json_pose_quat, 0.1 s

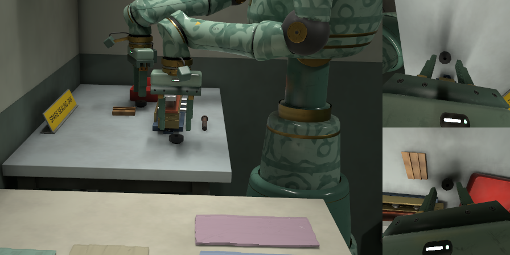R 423 -229 850, 1 -1 -100, 35 -94 1, 48. L 307 101 844, 0 0 -100, 100 0 0, 48. Base. Camera 249 1390 1202, 2 -96 -27, -100 -2 3
{"right": {"position": [0.423, -0.229, 0.850], "rotation": [0.006, 0.984, 0.177, 0.002], "gripper": 0.048}, "left": {"position": [0.307, 0.101, 0.844], "rotation": [0.001, 0.706, 0.708, 0.001], "gripper": 0.048}, "base": [0.000, 0.000, 0.000]}

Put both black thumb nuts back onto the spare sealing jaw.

{"right": {"position": [0.422, -0.231, 0.845], "rotation": [0.006, 0.987, 0.160, 0.002]}, "left": {"position": [0.305, 0.100, 0.841], "rotation": [0.001, 0.687, 0.727, 0.000]}}
